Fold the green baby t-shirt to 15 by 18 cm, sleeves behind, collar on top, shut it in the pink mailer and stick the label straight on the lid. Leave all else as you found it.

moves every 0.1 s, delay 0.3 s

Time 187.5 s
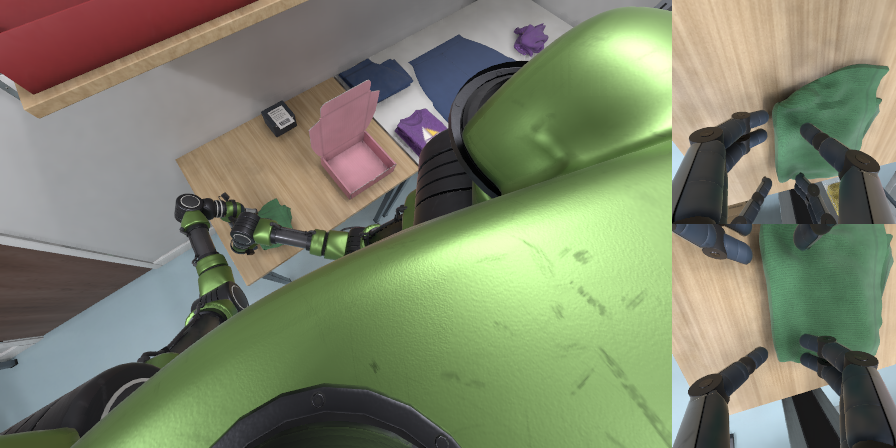C571 R428715299511598519585481549034t500474646i512525647m488525646e521652280 L414715322522598500589480541035t500526646i512475646m488474646e432648242

R501506500 L501506499
R501504500
L501501500
R501500499
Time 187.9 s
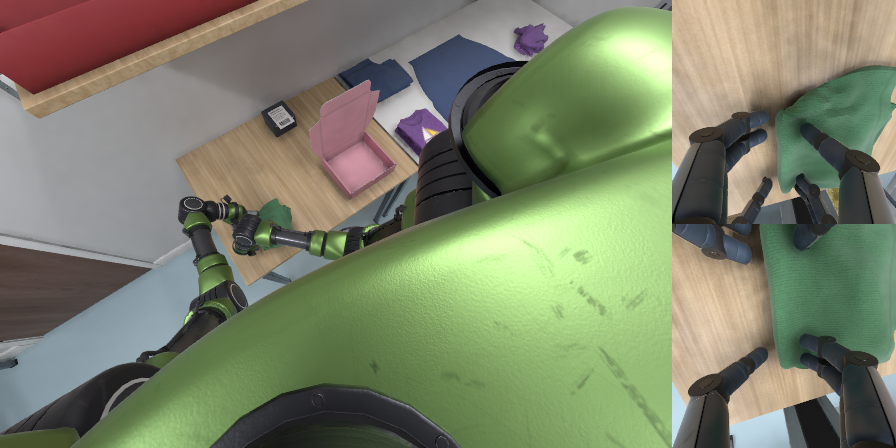C571 R427720299511598519585481549034t500474646i512525647m488525646e521652280 L414720322522598500589480541035t500526646i512475646m488474646e431648243

hold
hold
hold
hold
L501499499i500499500
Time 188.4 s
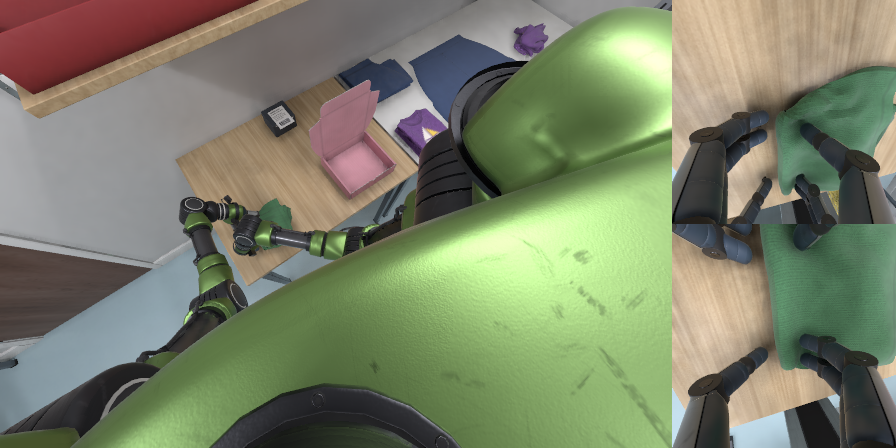C571 R427721299511598519585481549034t500474646i512525647m488525646e521652280 L414721322522598500589480541035t500526646i512475646m488474646e431648243

R500500500i500500499
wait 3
R501500499500500499500t500504500i500497500m500497500 L501499500501500499500t500496500i500504500m500503500
R502500500501500498500t500505500i500496501m500496501 L501500500501500498500t500495500i500505500m500504500
R502500500502500497500t500505500 L502500500502500497500t500495500
R502500500503500496500t500505500i500496500m500495500 L502500500503500496500t500495500i500505500m500504500
R502500500504500494500t500505500i500495500m500494500 L502499501504500495500t500495500i500505500m500504500
R503500501504500493500t500505500i500494500m500494500 L502499501504500493500t500495500i500505500m500504500
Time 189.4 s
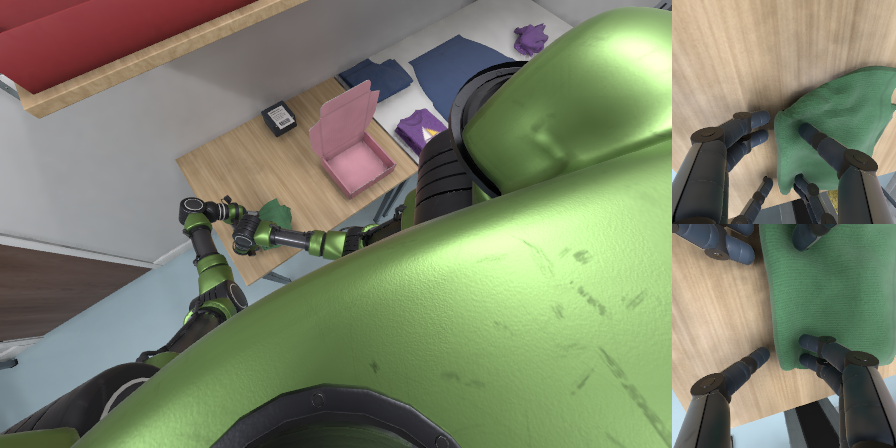C571 R427721299512598519585481549031t500476646i512524646m488524646e520652281 L414721322522597501589479541032t500525646i512476646m488476646e431648243

R503501501504500492500t500505500i500495500m500494500 L503500501504500493500t500495500i500505500m500504500
R503501501504500492500t500505500i500494500m500494500 L503500501504500492500t500495500i500505500m500504500
R503501501504500492500t500505500i500494500m500493499 L503500501505500492500t500494500i500505500m500504501
R503501501505500493500t500505500i500494500m500493499 L503500501505500492500t500494500i500505500m500504501
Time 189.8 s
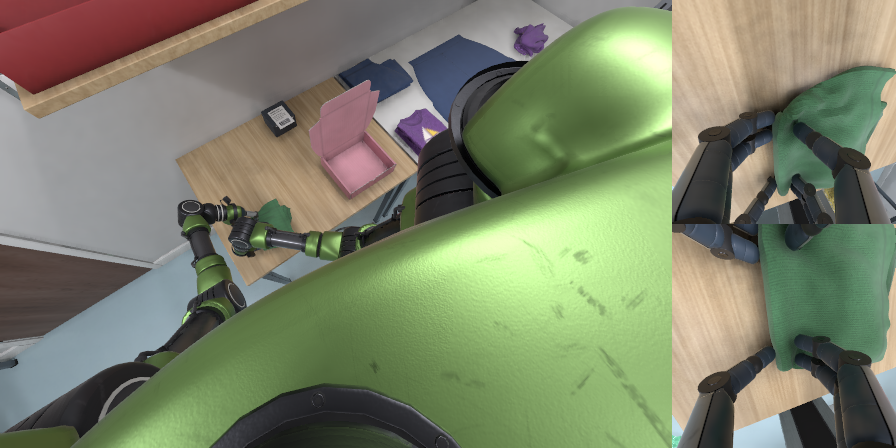C571 R428721299518596523583472548019t500483646i512519647m488518647e517651280 L415721322529596505587472540019t500518646i512483647m488481646e429648244

R504501501505500493500t500505500i500494499m500493499 L503501501505500493500t500494500i500505500m500505500
R503500501505500493500t500505500i500493499m500494499 L503500501504500493500t500494500i500505500m500506500
R503500501504500493500t500505500i500493499m500494499 L503500501504500493500t500493499i500506499m500506499
R503501501503500494500t500501499i500493499m500493499 L503500500503500494500t500497498i500507499m500506499
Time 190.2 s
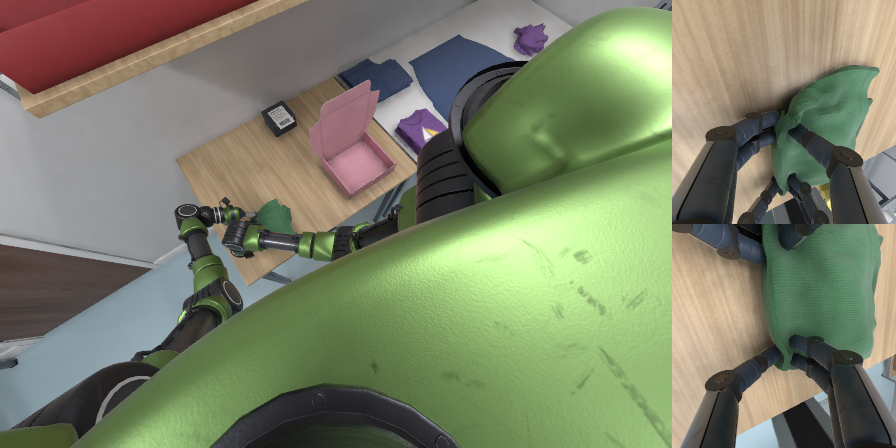C572 R427719301528592527580462546007t500489645i512514647m488512647e510647282 L414718324538592510584461538009t500512646i512488647m488485647e425644246

R503501501502500495500i500492499 L503501500502500496500t500497498i500507499m500507499
R503501501502500497500i500497499m500492499 L503500500502500497500i500502499
Ri500496498m500497498 Lm500506500
Rt500511495i500489495m500490495 Lt500496498m500507499
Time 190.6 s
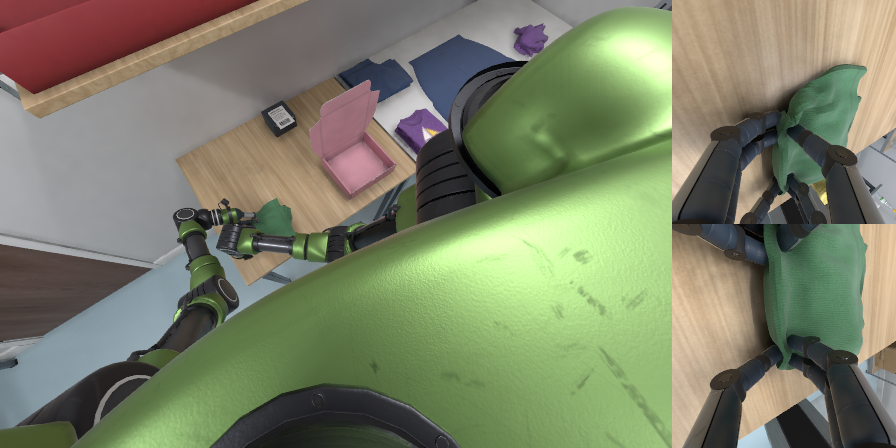C572 R428719302534588532577454544003t500490647i512511648m488510648e506646281 L415718325545588514581453536004t500510647i512490648m488489647e423643248

Rt500520490i500482491m500484491 L501500500m500507499
Rt500526485i500477488m500478488 Lt500492496i500506497m500506497
Rt500525486i500478489m500479489 Lt500482492i500513495m500512494
Lt500474486i500519491m500519490
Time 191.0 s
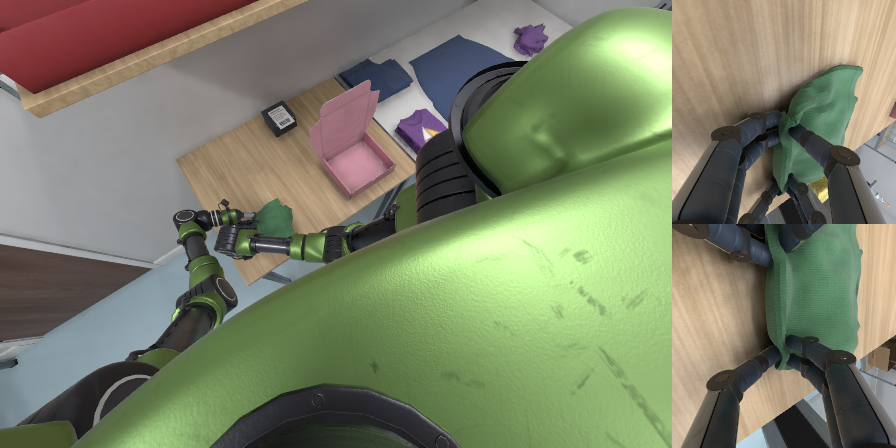C572 R428719302538586534575450543003t500489646i512509648m488508647e505645281 L415719325548586516579449535004t500512647i512490648m488493648e422643248

Lt500472484i500521490m500521489
hold
Li500520490
R502499500 L502499500
R503496501499500501500 L503496501499500501500
R505493503499499502500 L505492503499499502500
R507489504498499503500 L507488505499499503500
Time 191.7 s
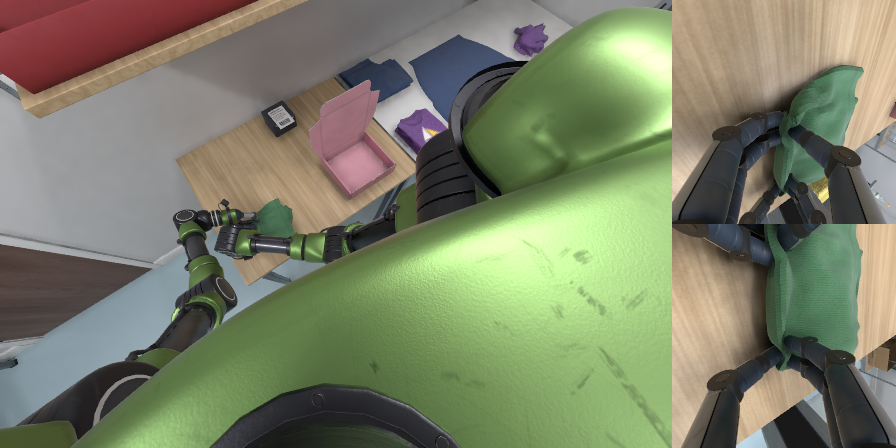C572 R428719302538586534575450543000t500491645i512508647m488507647e505645281 L415719325548586515579450535001t500511646i512492647m488494647e422643248

R510484506498499505500 L509484506499499504500
R512480508498499506500 L512480508498499505500
R514477510498499506500 L513477509497499506500
R515476511498499506500 L514475510497499506500
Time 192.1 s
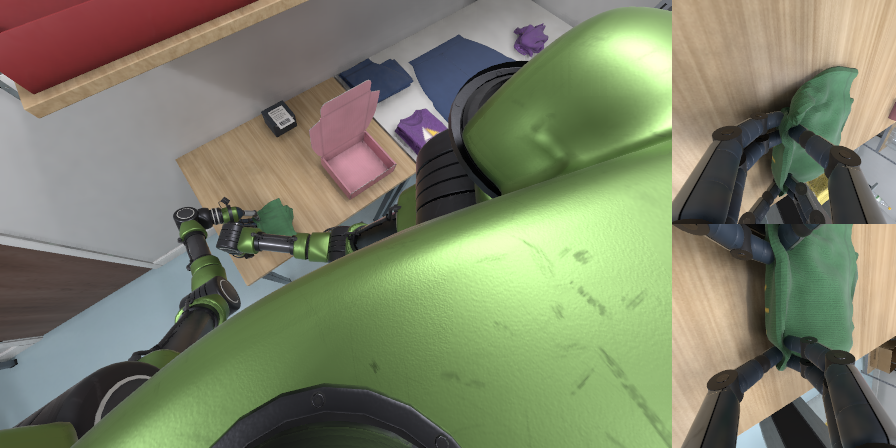C572 R430716303536587533576452544000t500491645i512508647m488507647e508646281 L417716326546588515580452536001t500511646i512492647m488494647e424644247

R514476511498499507500 L514476510497499506500
R515476510498499507500 L514476511497499506500
R515476510498499507500 L514476510497499506500
R515476511498498506500 L514475510498499506500
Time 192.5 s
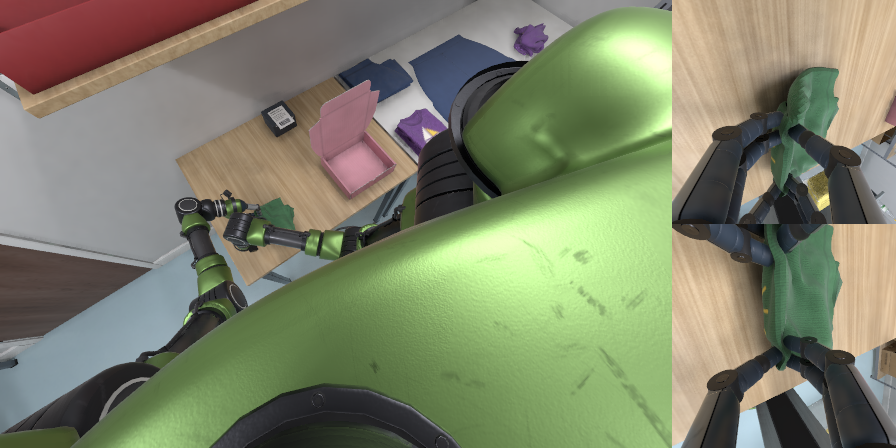C571 R436711305528591531579460547000t500491645i512508647m488507647e518652280 L422711328539591512583459539001t500511646i512492647m488494647e431648243

R515475511498498506500 L514475510498499506500
R515475511498499505500 L514475511498499506500
R515475511498499506500 L514475511498499506500
R514475511498499506500 L514474511499498506500
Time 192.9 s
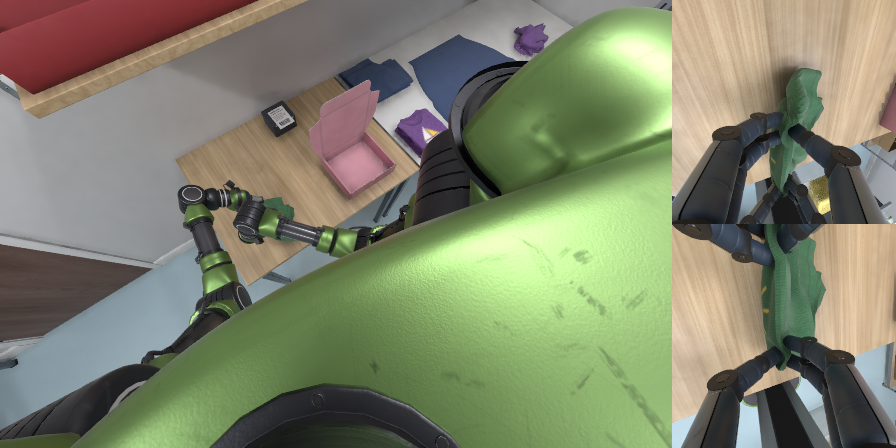C571 R441702309519594529581468549000t500491645i512507647m488507647e527653280 L427702331532594510585467541001t500511646i512492647m488494647e434649242

R515476511498498506500 L514475511499498506500
R515476511498499506500 L515476511498499506500
R516478512498499505500 L515477511498499506500
R516479513499499505500 L515479512498499506500
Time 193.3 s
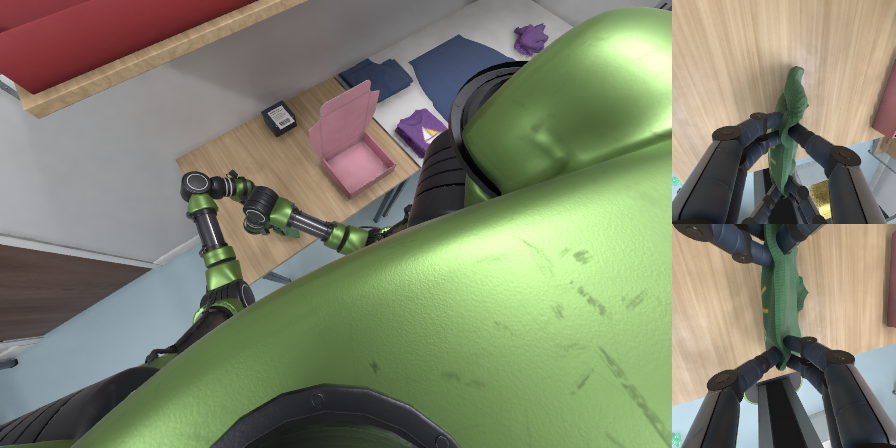C571 R445694313511596526582476551000t500491645i512507647m488507647e533654279 L431694336524597508586475544001t500511646i512492647m488494647e436649244

R517482513499498506500 L516481512498498506500
R518484513498498506500 L517483513498498506500
R519486514498499505500 L518485513498498505500
R519487515498499504500 L518487514499499505500
